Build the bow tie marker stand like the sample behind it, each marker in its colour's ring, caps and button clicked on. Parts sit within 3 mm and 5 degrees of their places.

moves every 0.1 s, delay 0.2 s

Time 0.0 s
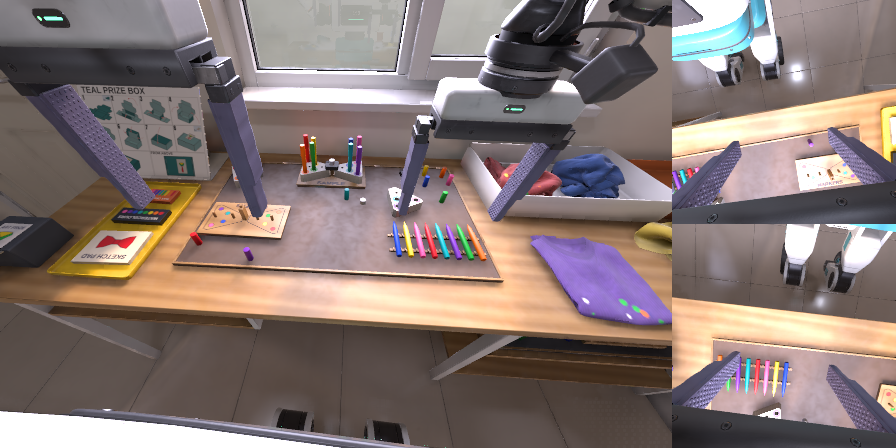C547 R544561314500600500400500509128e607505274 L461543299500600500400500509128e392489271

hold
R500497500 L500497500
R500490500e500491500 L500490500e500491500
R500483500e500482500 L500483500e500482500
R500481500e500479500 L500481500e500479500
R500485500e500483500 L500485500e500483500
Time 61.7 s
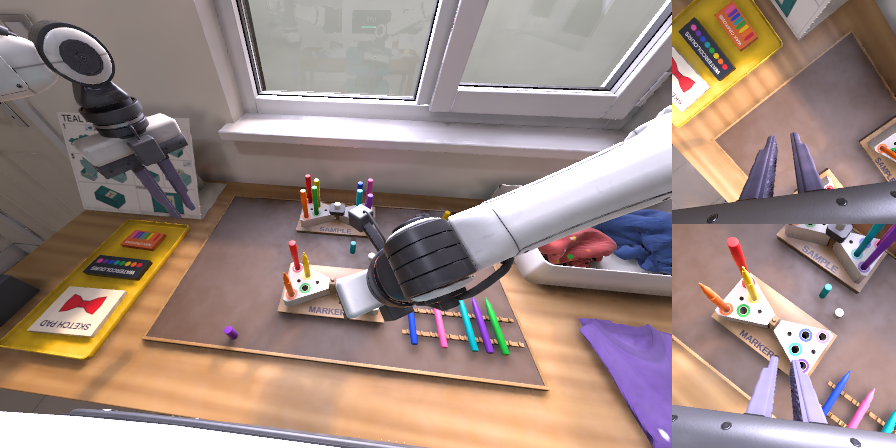C547 R516606299490597524593500536019e591509286 L420582337500600500558499581021e377517274

R537501496484508495500
R537500496483508495500
R537500495483508495500
R537501495483507496500
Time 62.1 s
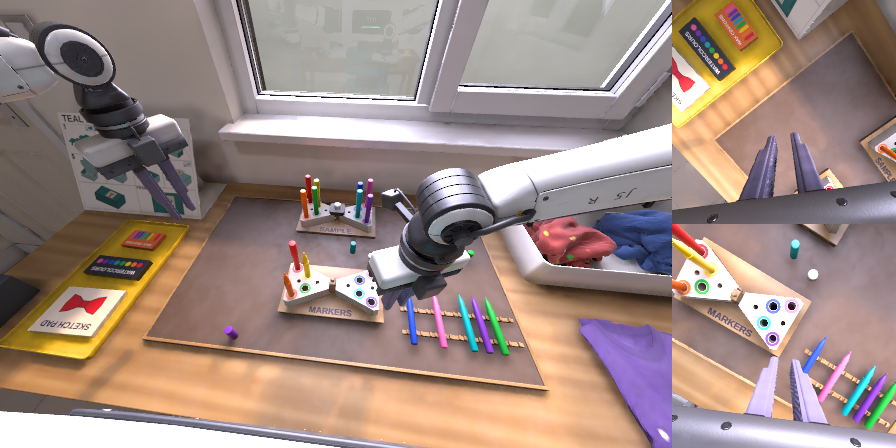C547 R532605297499600500597500525019e601511281 L420582336500600500558500582021e377518274

R537501495483507496500
R537500496483508497500
R537500496483508497500
R537501496483507498500e508507495
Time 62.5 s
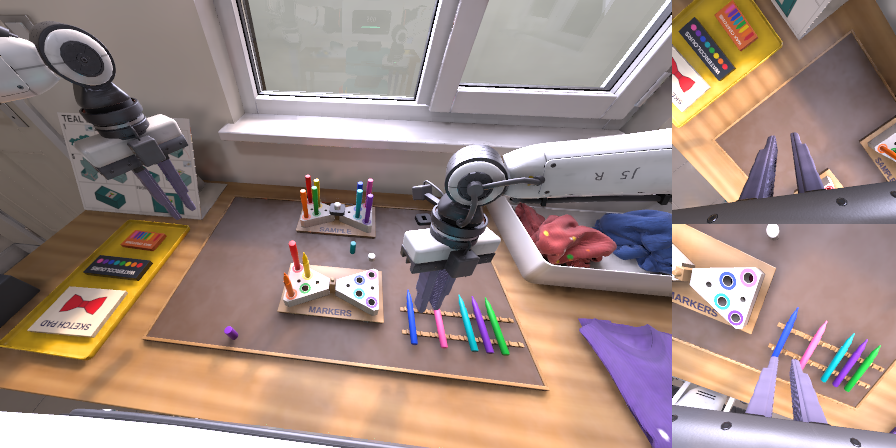C547 R546606295503597478599501515019e607515278 L420582336500600500558499582021e377518274

R537502496484507498500e507508496
R537502496484508498500
R537504496483508499500
R537505496483507500500
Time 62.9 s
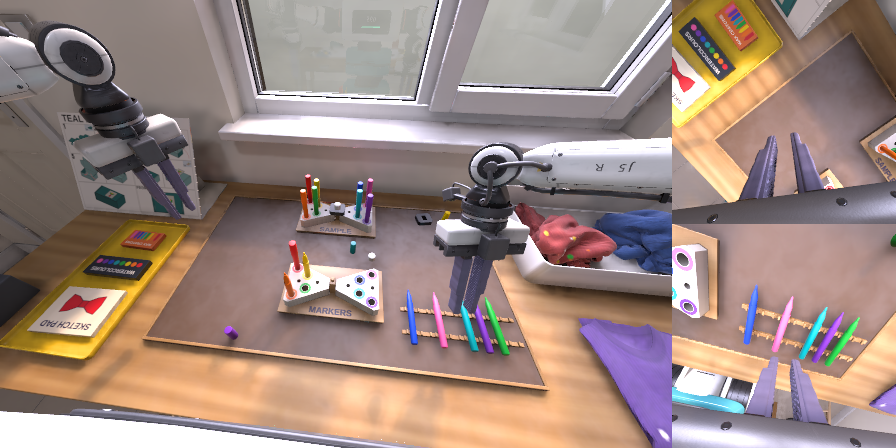C547 R562606294501589454600501503019e612519276 L420582336500600500558499582021e377518274

R537508496484506500500
R539512495486506500500
R533517496490505500500
R521521498495502500500
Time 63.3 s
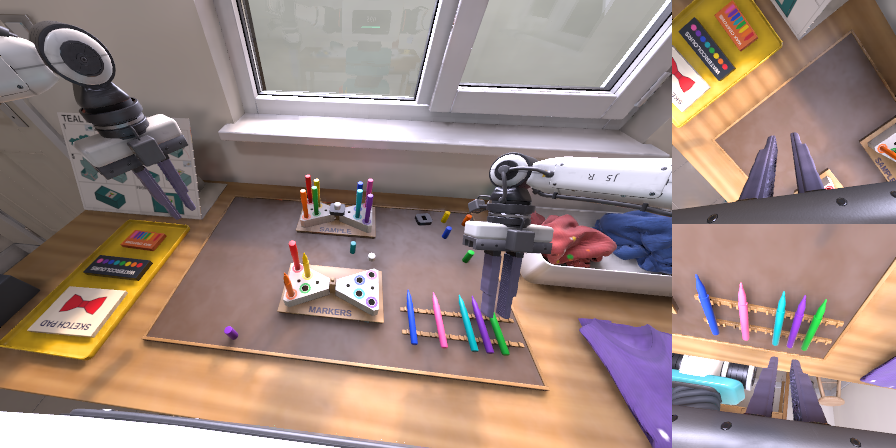C547 R579609292494574433600501492019e613526276 L420582336500600500558499582021e377517274

R509518499
R503509500
hold
hold
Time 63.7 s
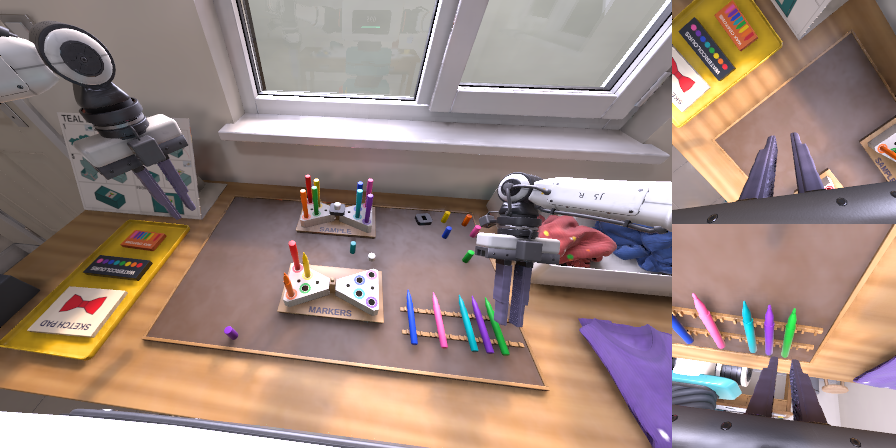C547 R586616291491569428599500489019e613533276 L420582336500600500558500582021e377517274

R500500500500500500500
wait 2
R499506500
R499514500
R500519499
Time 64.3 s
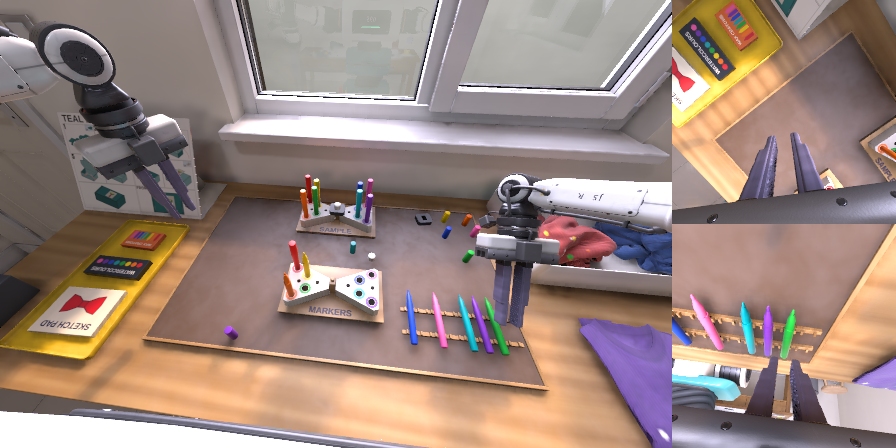C547 R587617291492569429599500489019e613534277 L420582336500600500558500582021e377517274

R501520500
R500517500
R500512500
R500506500
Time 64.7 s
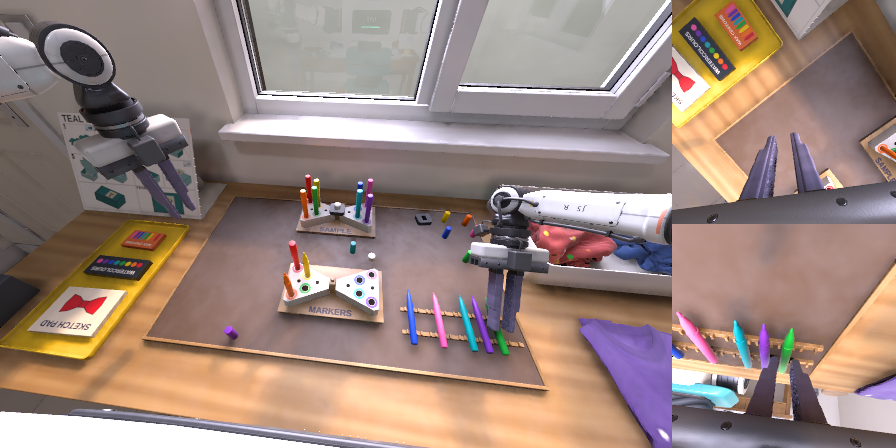C547 R587624291492569428599500489019e612538278 L420582336500600500558500581021e377517274

hold
hold
R500499500500500500482
hold
R500500500
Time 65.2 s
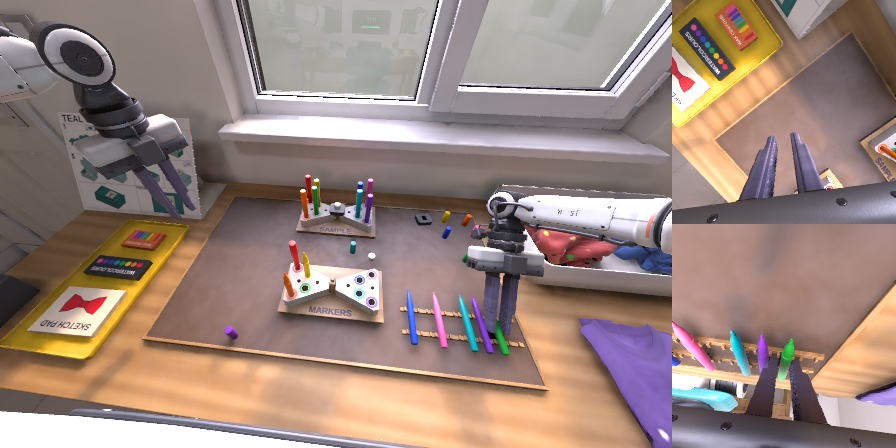C547 R587627291492569428599500489019e611540279 L420582336500600500558500581021e377517274

hold
R500498500e499495501
R500489500
R498478501501500500500
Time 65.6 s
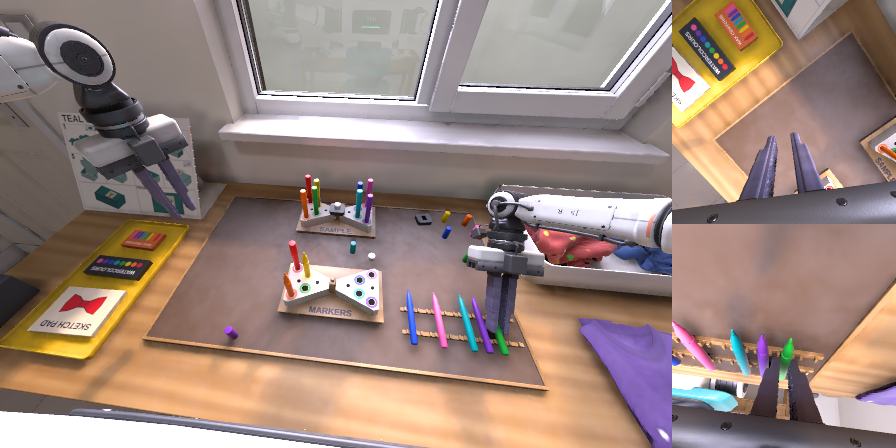C547 R587626291492569428599500489013e611539279 L420582336500600500558500582021e377517274

R493468501505498499500
R487462502509496499500
R480465504512494499500
R474472505514493500500
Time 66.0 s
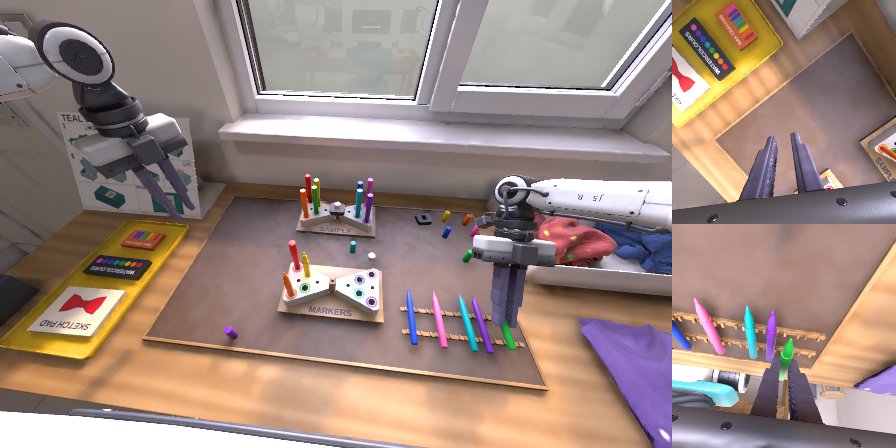C547 R584616291494573432600500491013e613532276 L420581336500600500558500582021e377517274

R469479506515493500500
R467483507516493500500
R465488507516493501500
R463491508516493502500e494483501
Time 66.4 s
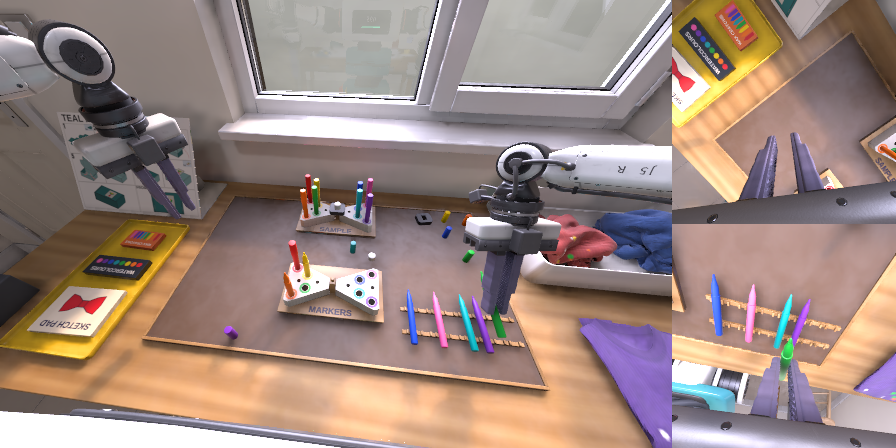C547 R571603294502588453600499503013e616520272 L420581336500600500558500582021e377517274

R463494508516493502500
R463496507516493502500
R463498507516492503500
R462498508517492504500
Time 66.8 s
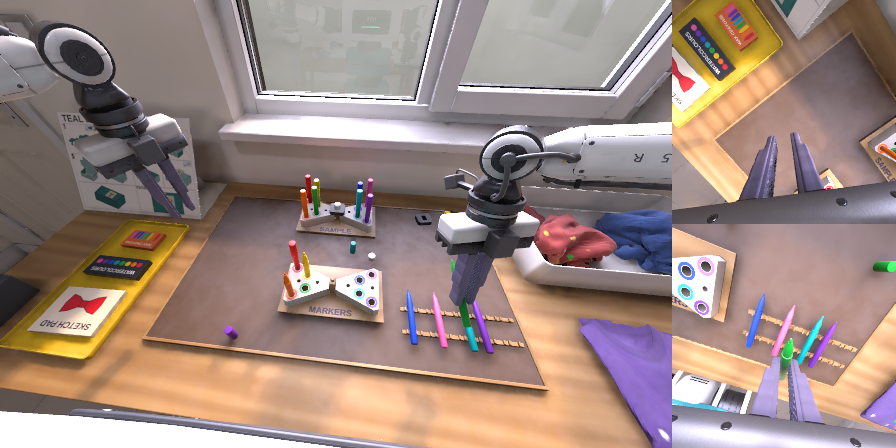C547 R557601297504596473599499513013e613515273 L420582336500600500558500581021e377517274

R462499507516493505500
R463500507516493505500
R463500508516493505500e483490509
R463500508516492505500
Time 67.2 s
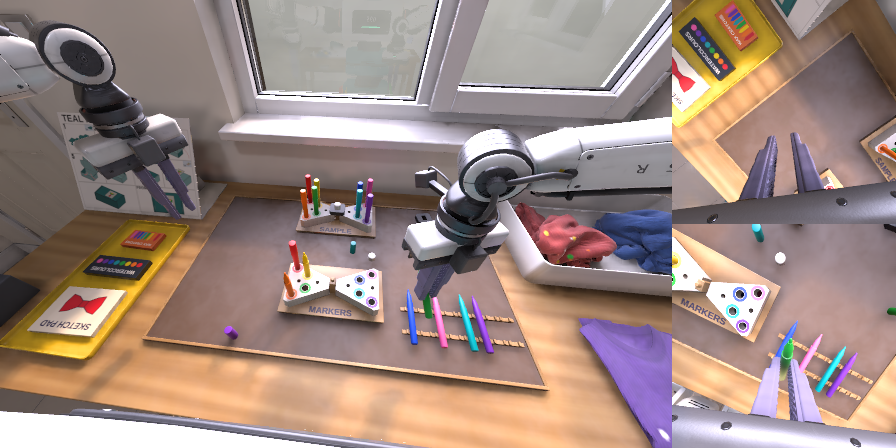C547 R541600300501600498597500524013e608511276 L420582336500600500558500581021e377517274

R463500508516492505500
R463500507515493506500
R463500507515493507500
R462500507515492507500
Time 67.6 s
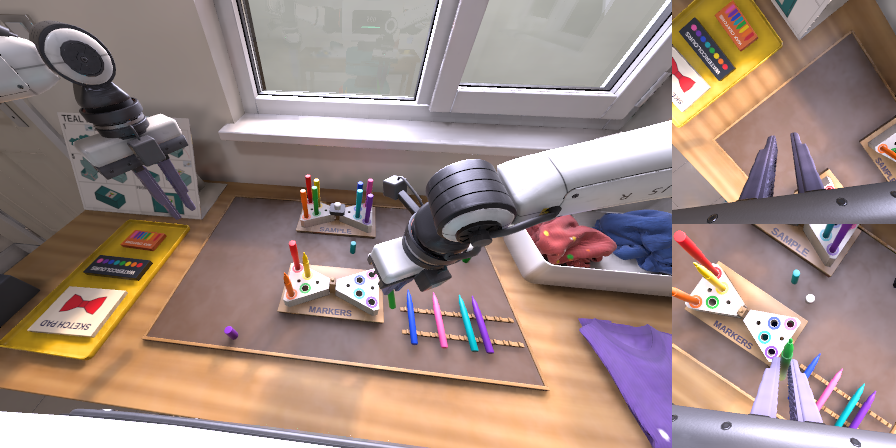C547 R524600303493597521594499535013e600507280 L420582336500600500558500582021e377517274

R462500508515492507500e479504513
R463500508515493508500e479508513
R463500508515493509500e481513513
R462500508515492509500
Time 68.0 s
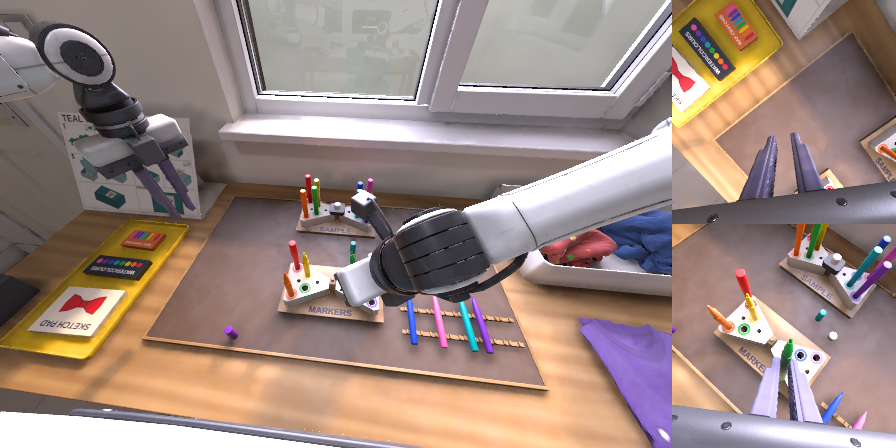C547 R508600306479589541589500545013e591508286 L420582336500600500558500582021e377517274

R459501508513493508500
R458502508511494507500e472522514
R467505507507497504500e475517511
R478508505503499502500e481513507
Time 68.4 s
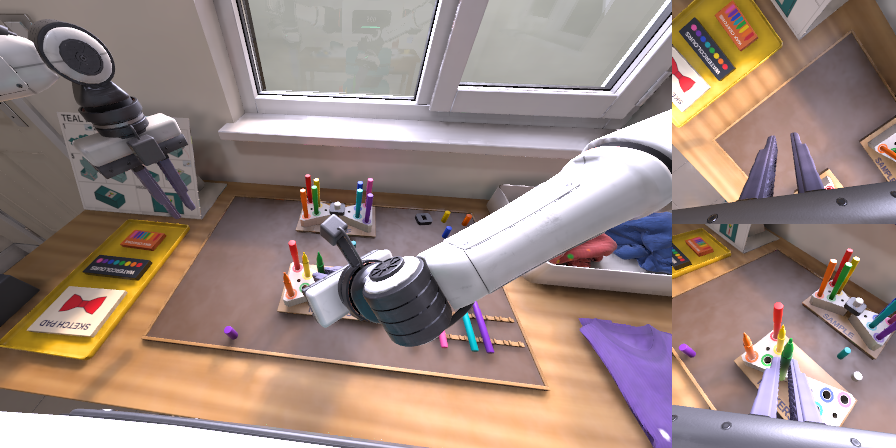C547 R491601310464576554584500554013e581516292 L420581336500600500558500582021e377517274

R490506503e490507503
hold
R500500499
hold
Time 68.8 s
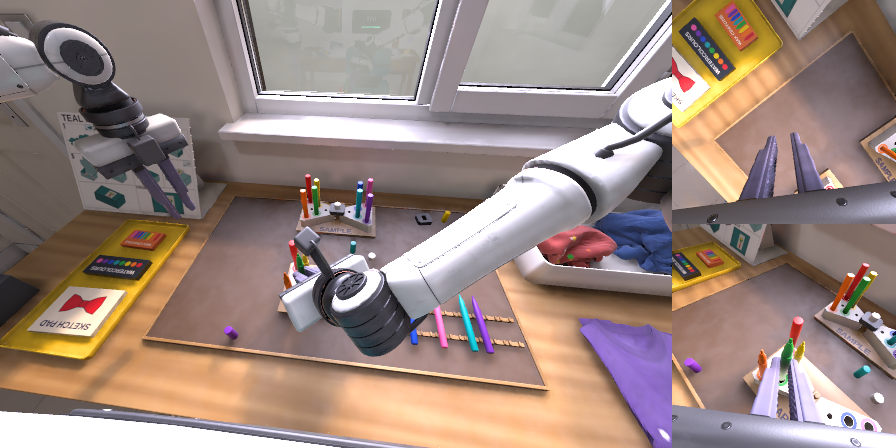C547 R482603311461572557583500556013e572522296 L420582336500600500558500581021e377517274

R500501500
R501504500
R501508500
R500508500
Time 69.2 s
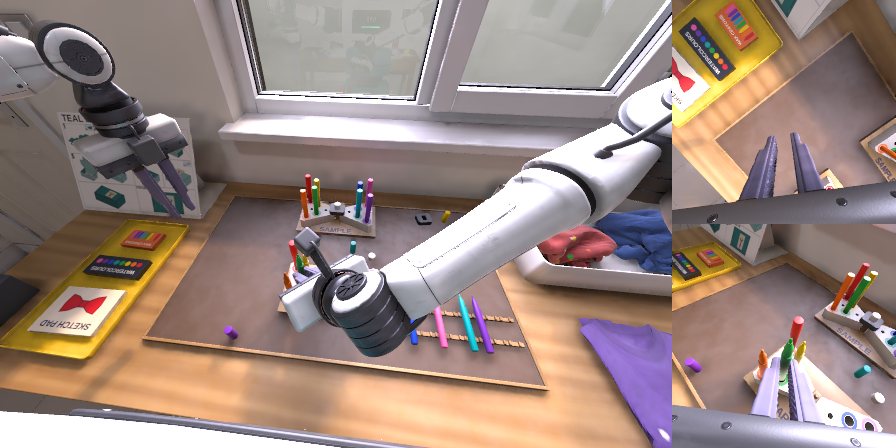C547 R482604311461572557583500556013e572522296 L420582336500600500558500581021e377517274

R500508500
R500510500
R500512500
R500516499e498509502
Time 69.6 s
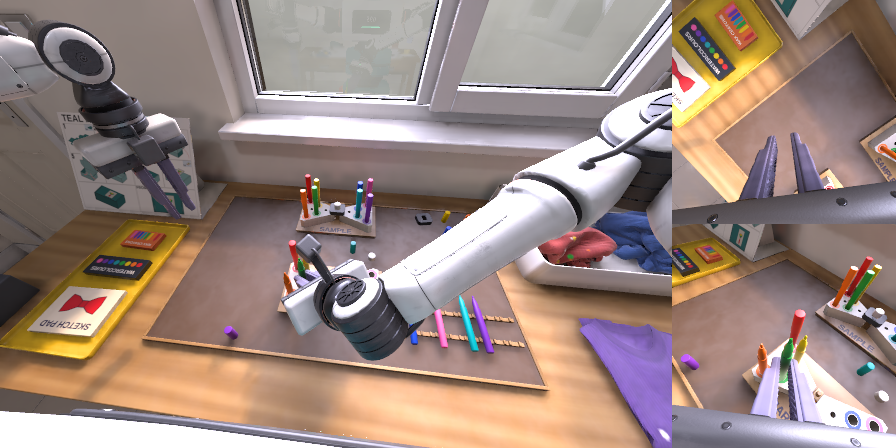C547 R483607311461572557583500556013e572525296 L420582336500600500558500582021e377517274

R500514499e497508501
R500511499e498506501
R501507499
R501503499
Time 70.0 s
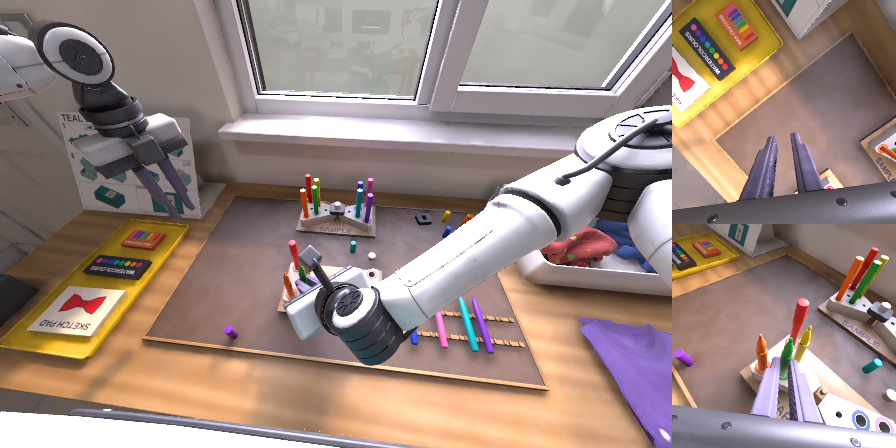C547 R482612312461572558583500556013e571529297 L420581336500600500558500582021e377517274

hold
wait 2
R500500499500500500510
R500500499500500500508
hold
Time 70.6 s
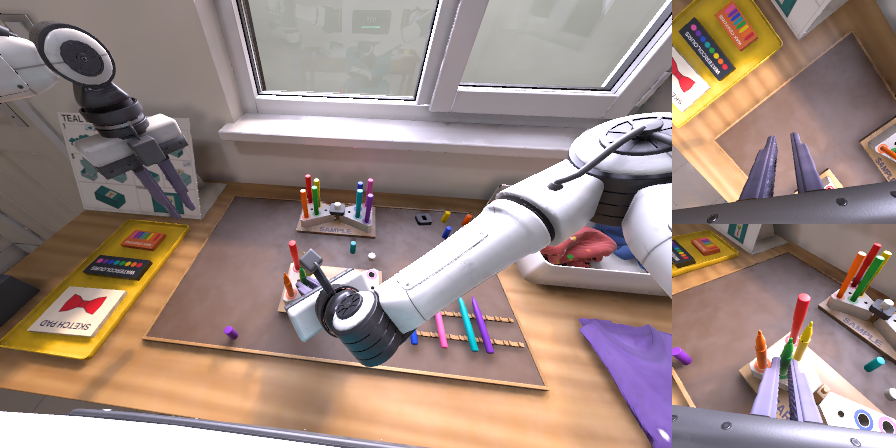C547 R483614312461572557583500556013e571530297 L420582336500600500558500581021e377517274

hold
hold
hold
R502496497
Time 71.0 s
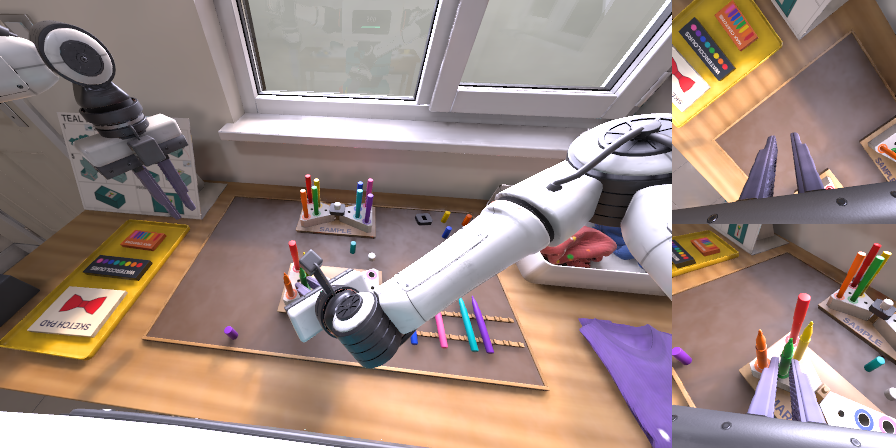C547 R483614311461572557583500556021e571530297 L420582336500600500558500582021e377517274

R506488491
R514482487498500499500
R522479486496502497500e515475494
R524483488492504495500e515472493
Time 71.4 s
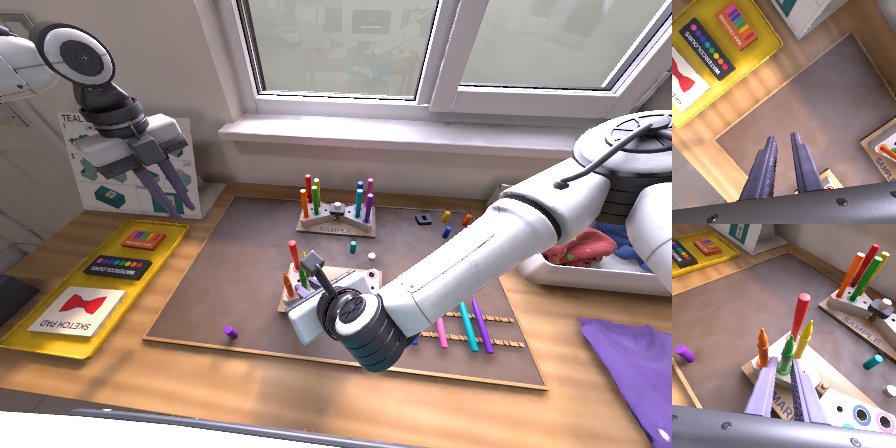C547 R484611308461572557583500556021e574527296 L420582336500600500558500582021e377517274

R523491492489506493500e511474493
R521497496486507492500e505477492
R520499497485508491500
R519499497485508492500
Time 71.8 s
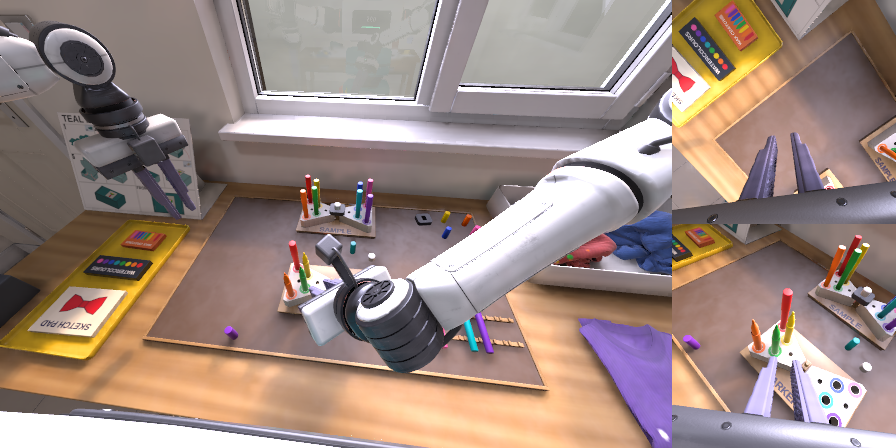C547 R493605304469580551586500552021e578519294 L420582337500600500558499582021e377518274

R519499496485507493500
R519500496485507493500
R519500496485507493500
R520500496484507494500
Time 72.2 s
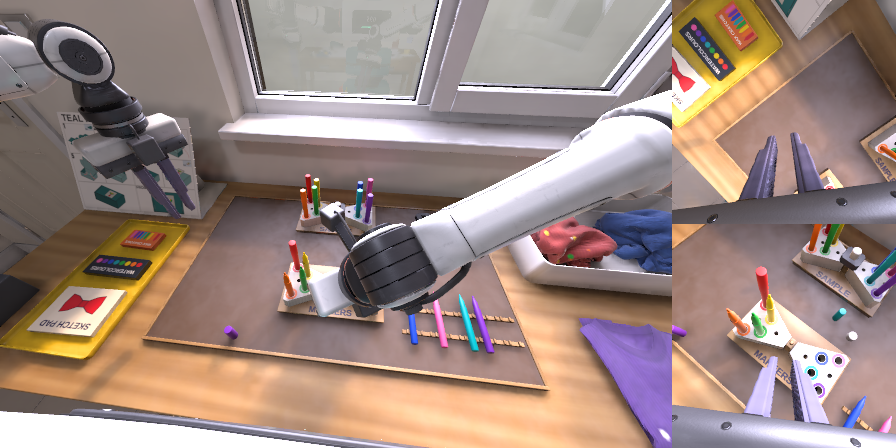C547 R502604303484593534591500541021e581512291 L420581336500600500558500582021e377517274

R520500496484508494500
R520500496484508495500
R519500496484507495500
R519501497484507496500
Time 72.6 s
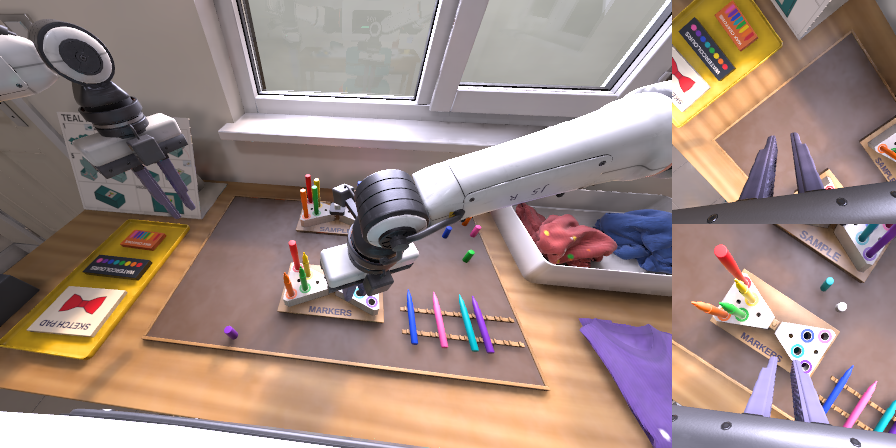C547 R510604301496599513595500531021e584512290 L420581336500600500558500581021e377517274

R519501497484508496500
R520501496484508496500
R520502496484507497500
R519502496484507498500
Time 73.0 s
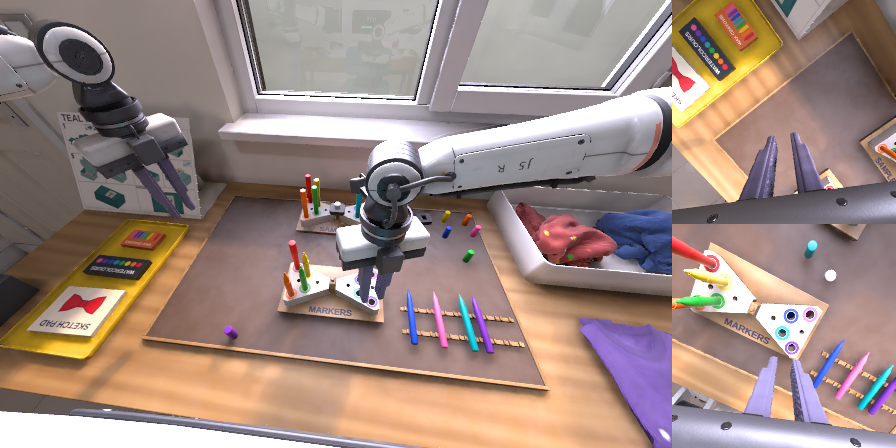C547 R519604300502599488598501520021e588516290 L420581336500600500558500581021e377517274

R519502497484507498500
R519503497484507498500
R519504497484507499500
R519505496484507499500
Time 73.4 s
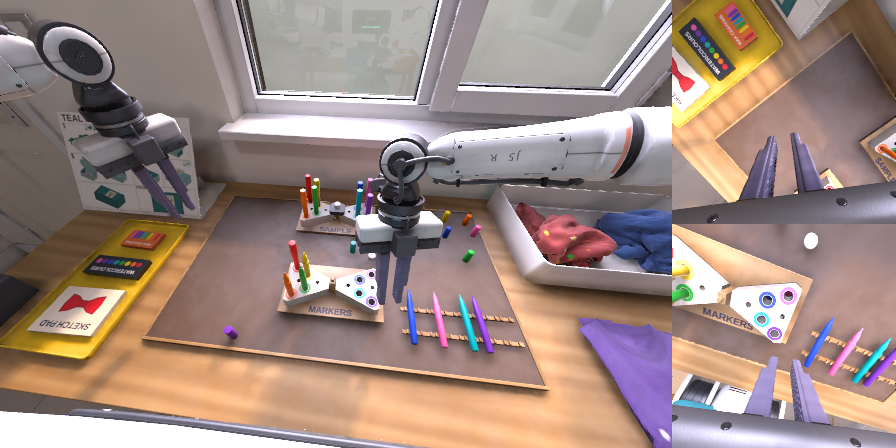C547 R527605298502593464600501509021e590522290 L420581336500600500558499581021e377517274

R519507496484507499500e502516501
R518509497484507500500e501518501
R518512497485507501500e501521501
R515516497488506501500e499519502
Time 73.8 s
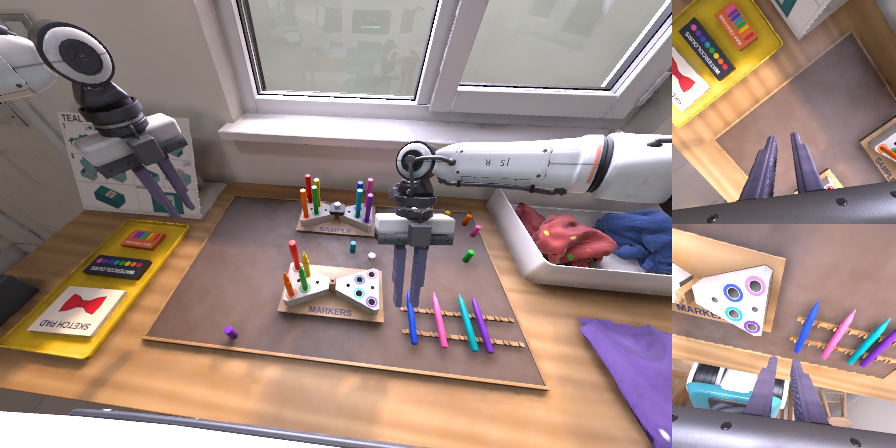C547 R535607297499582442600500498021e592529291 L420581336500600500558499581021e377517274

R509520498493503500500e497518501
R504517499497501500500e497513501
R501509500
hold
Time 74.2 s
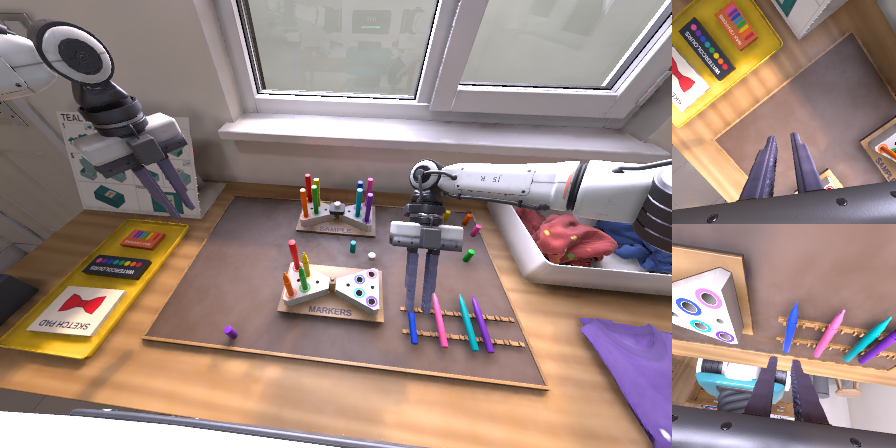C547 R541615296492569428599500489021e592539291 L420581336500600500558499582021e377517274

hold
hold
R500506501500500500509
R500514501
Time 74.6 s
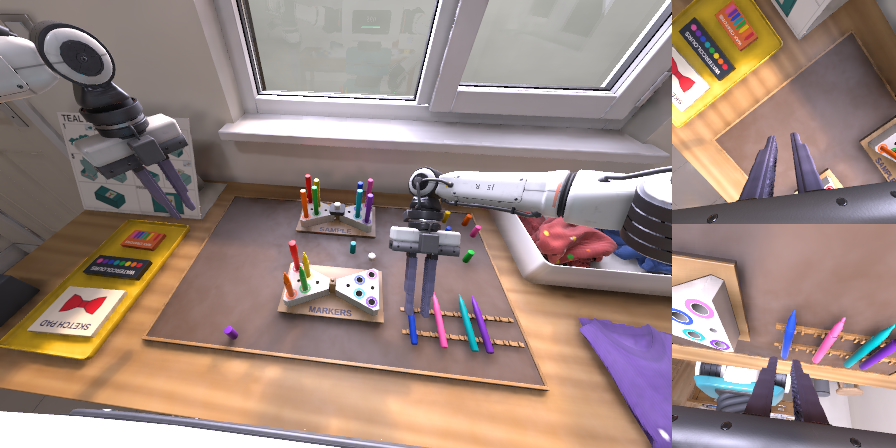C547 R542616296492569428599500489021e591539291 L420582336500600500558500582021e377517274

R500519500
R500520500
R500517500
R500511501
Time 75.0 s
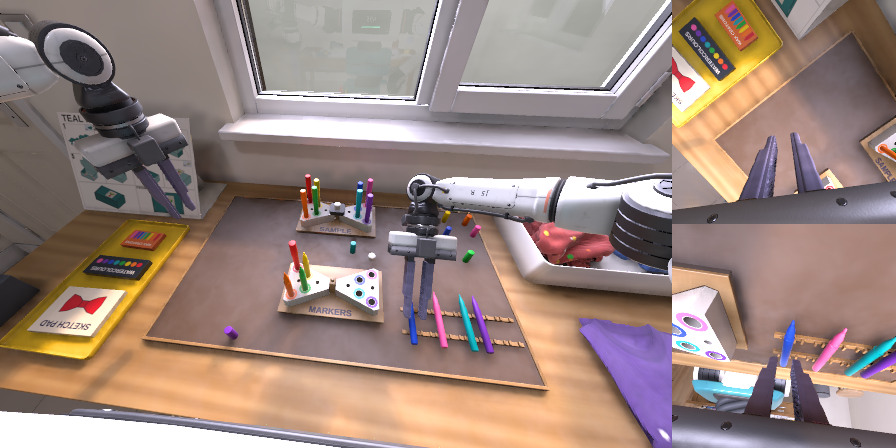C547 R542621296492569428599500489021e590542291 L420582336500600500558500582021e377517274

R500506500
hold
hold
hold
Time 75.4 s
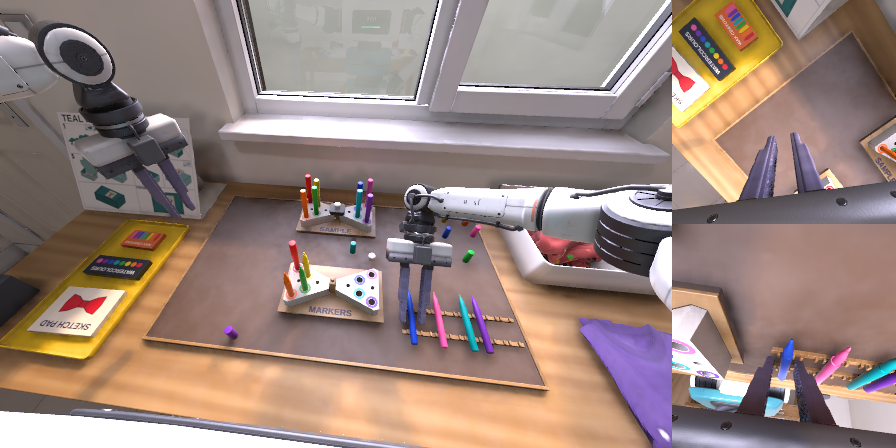C547 R542626296492569428599500489030e589546292 L420582336500600500558500582021e377517274

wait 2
R500499500500500500471
hold
R500500500
hold
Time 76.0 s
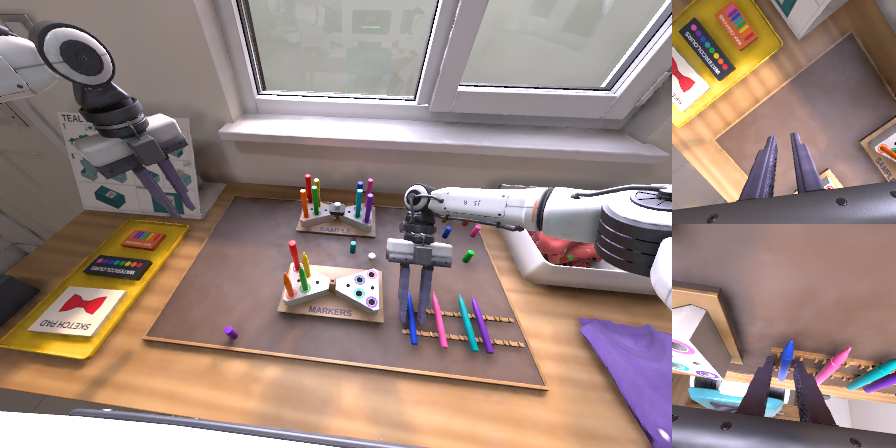C547 R542626296492569428599500489030e589546292 L420582336500600500558500582021e377517274

hold
hold
R500494500
R500484500501500499500
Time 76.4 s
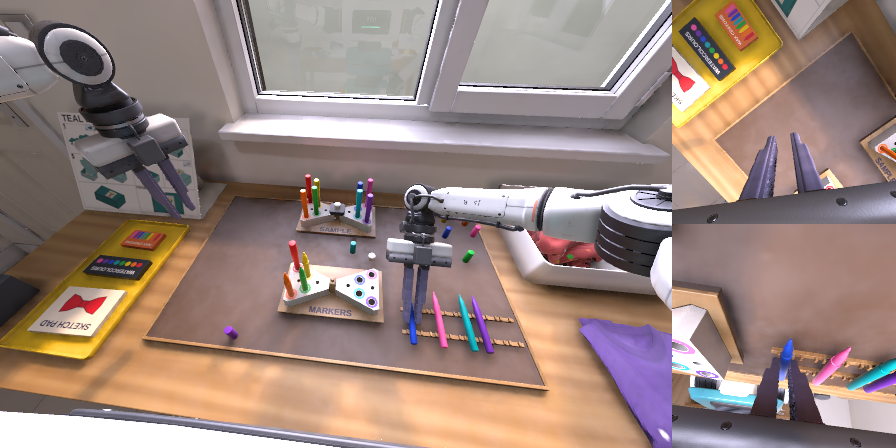C547 R542626296492569428599500489013e589546292 L420582336500600500558500582021e377517274

R500477501506500499500
R499477501512500499500
R498478501515500498500
R498480502517500498500
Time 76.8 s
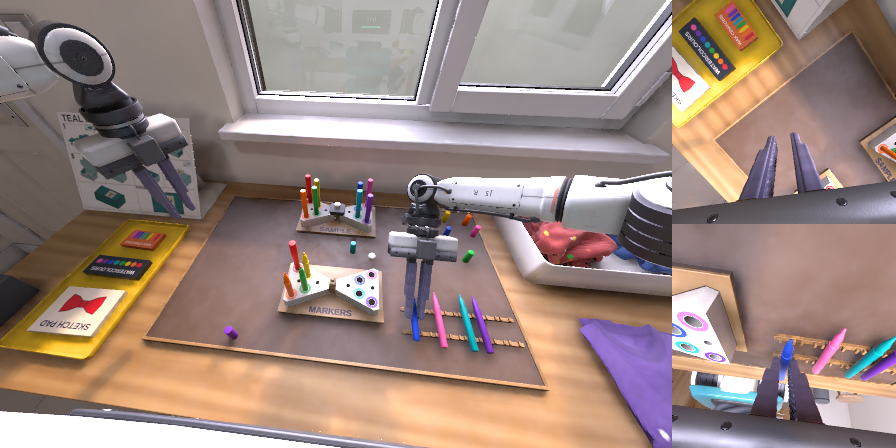C547 R542619296493574433599500489013e592541291 L420582336500600500558500582021e377517274

R497482503518500498500
R495483503518500499500
R494484504517500499500
R493484505517500498500e506475491
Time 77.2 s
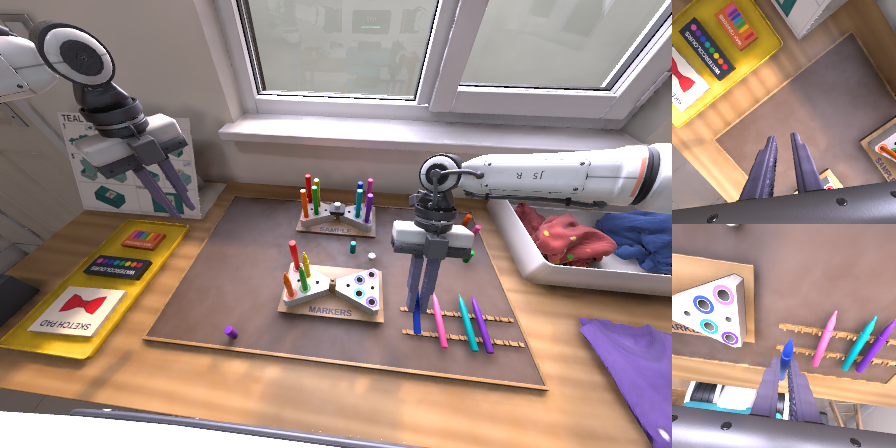C547 R540610297495591458599500489013e602525285 L420582336500600500558500582021e377517274

R492485506518500498500e502475492
R490487507518500498500
R489489508518500498500
R488491510518500498500
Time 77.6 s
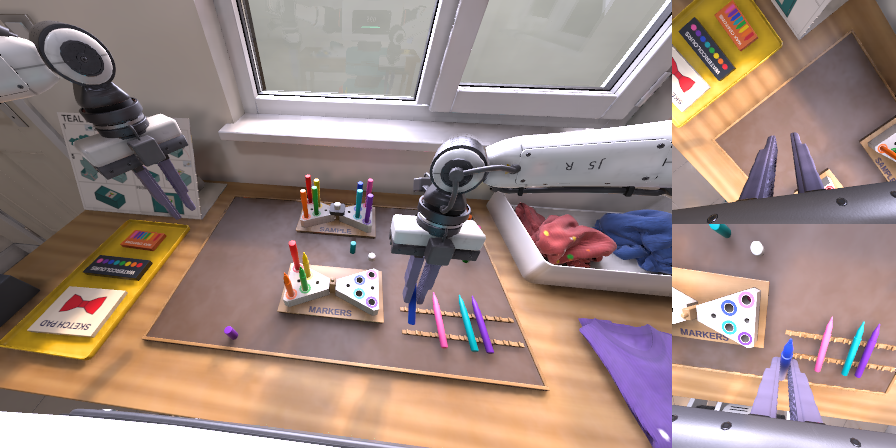C547 R537604299498598481599500489013e604517282 L420582336500600500558500582021e377517274

R487493510518500498500
R487495510518500498500
R486497511518499498500
R486499511518499499500
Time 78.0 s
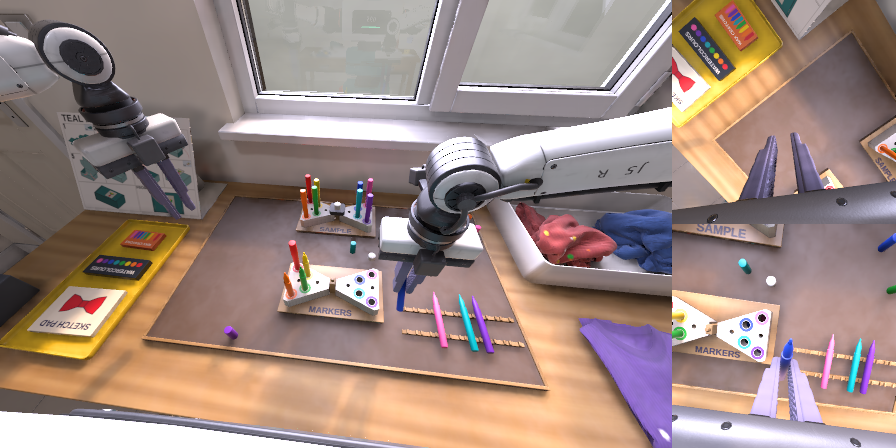C547 R531600304501599512599500489013e599508281 L420581336500600500558500582021e377517274

R486500511518500499500
R486500511518500498500e471490510
R485500511518500498500
R485500510518500498500
